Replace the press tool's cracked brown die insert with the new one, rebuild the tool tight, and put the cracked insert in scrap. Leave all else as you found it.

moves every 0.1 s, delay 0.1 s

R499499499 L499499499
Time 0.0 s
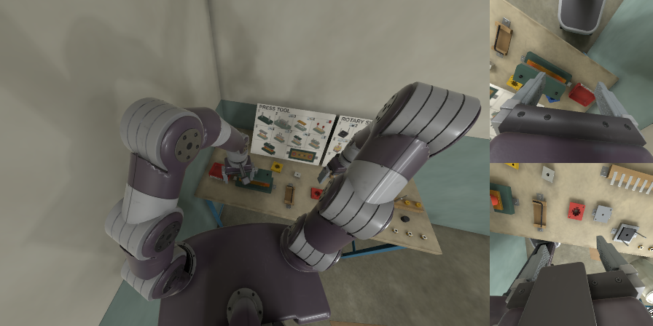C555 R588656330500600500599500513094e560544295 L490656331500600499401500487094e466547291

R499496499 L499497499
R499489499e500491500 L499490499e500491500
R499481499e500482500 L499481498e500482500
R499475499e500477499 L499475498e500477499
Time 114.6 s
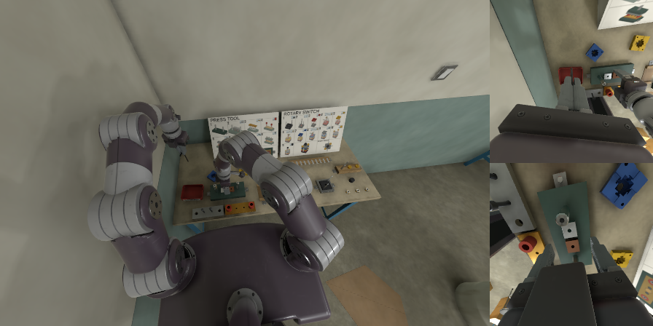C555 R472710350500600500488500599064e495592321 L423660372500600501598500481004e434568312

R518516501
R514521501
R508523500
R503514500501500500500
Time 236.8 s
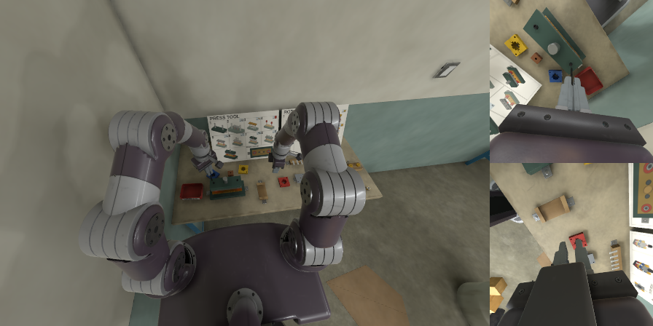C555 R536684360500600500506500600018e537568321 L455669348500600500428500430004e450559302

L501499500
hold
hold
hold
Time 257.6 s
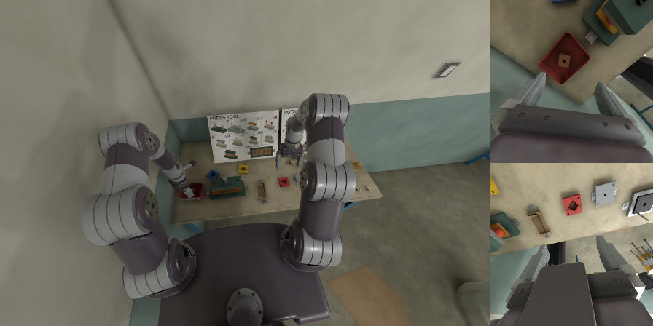C555 R551676360504597477600498508094e544567327 L423692337500600501560501420094e430568307

L503480479
L502489488
hold
hold
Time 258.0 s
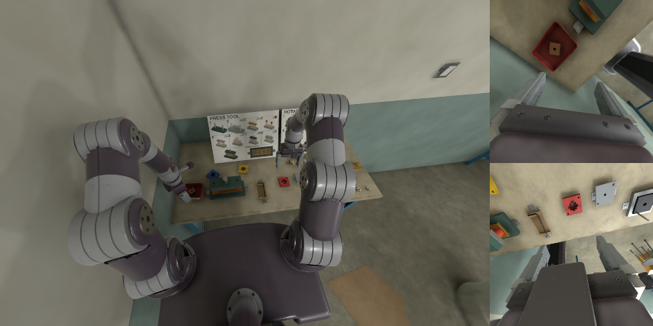C555 R551676360504597477600498508094e544567328 L424685330500600501560501420094e431563302

hold
hold
L500499498
hold
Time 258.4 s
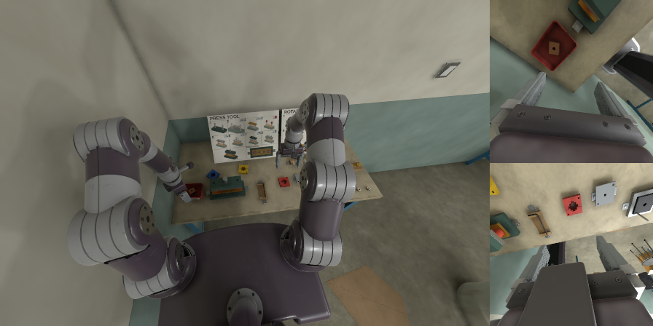C555 R551676360504597477600498508094e544567328 L424685330500600500560500420094e431563302

hold
hold
hold
hold
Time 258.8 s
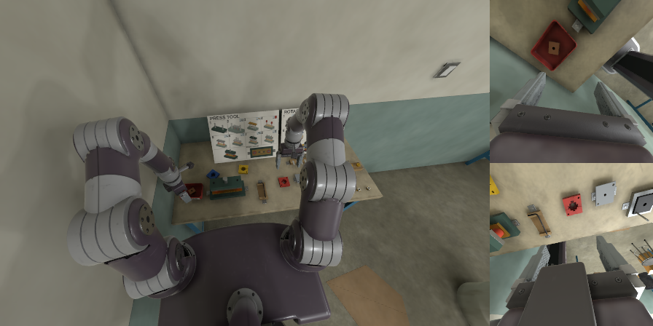C555 R551676360504597477600498508094e544567328 L424685330500600500560500420094e431563302

hold
hold
hold
hold
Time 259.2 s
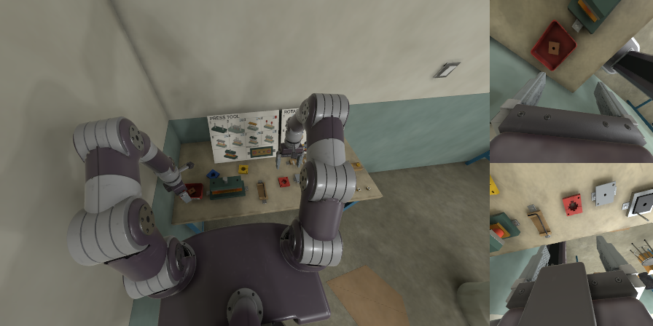C555 R551676360504597477600498508094e544567328 L424685330500600500560500420094e431563302

done
